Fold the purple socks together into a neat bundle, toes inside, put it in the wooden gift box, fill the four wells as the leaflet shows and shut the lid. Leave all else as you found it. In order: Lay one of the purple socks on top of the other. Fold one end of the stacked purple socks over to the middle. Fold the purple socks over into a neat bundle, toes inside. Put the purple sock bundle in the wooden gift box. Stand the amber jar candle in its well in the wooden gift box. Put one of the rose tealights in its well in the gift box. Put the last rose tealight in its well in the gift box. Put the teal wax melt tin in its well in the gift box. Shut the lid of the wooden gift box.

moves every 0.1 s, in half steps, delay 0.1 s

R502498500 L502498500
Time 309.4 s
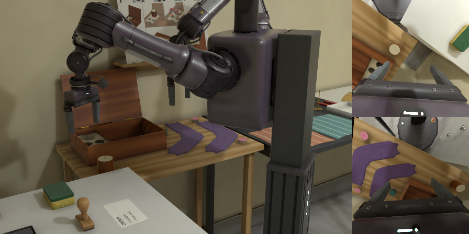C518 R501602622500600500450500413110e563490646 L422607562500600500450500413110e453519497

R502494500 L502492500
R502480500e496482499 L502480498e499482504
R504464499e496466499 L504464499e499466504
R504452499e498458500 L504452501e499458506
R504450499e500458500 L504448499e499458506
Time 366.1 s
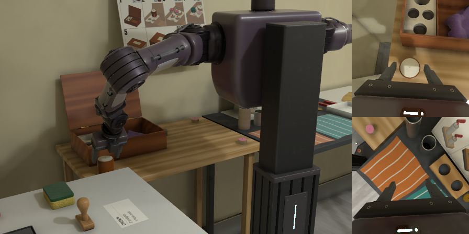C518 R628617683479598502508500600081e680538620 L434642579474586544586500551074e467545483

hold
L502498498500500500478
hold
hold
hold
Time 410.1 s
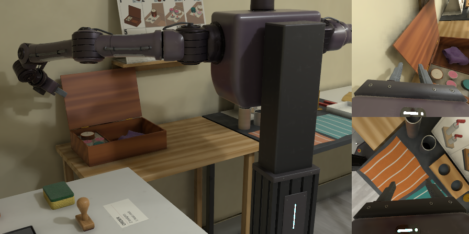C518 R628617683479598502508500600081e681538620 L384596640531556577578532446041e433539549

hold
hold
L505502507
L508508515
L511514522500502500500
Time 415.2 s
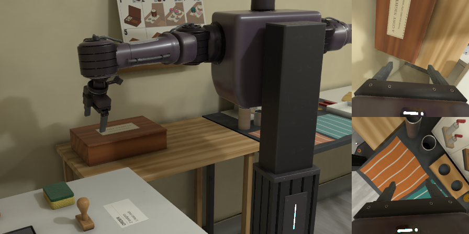C518 R628617683479598502508500600081e680538620 L424612592481594528562533429095e449540500

L500480498
hold
hold
L502500498
hold
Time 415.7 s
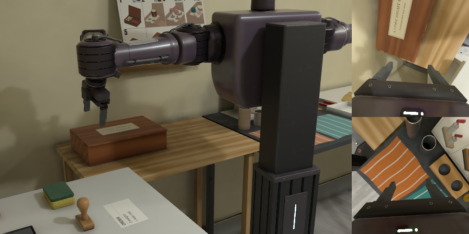C518 R628617683479598502508500600081e681538620 L424608592484595527563531428095e448540502

hold
hold
hold
hold
hold
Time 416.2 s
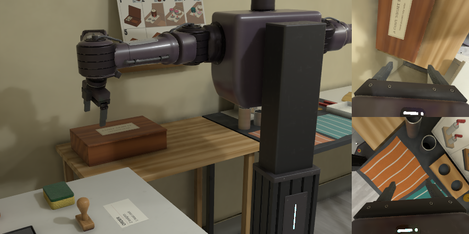C518 R628617683479598502508500600081e681538620 L425608592484595527563531428095e448540502

done
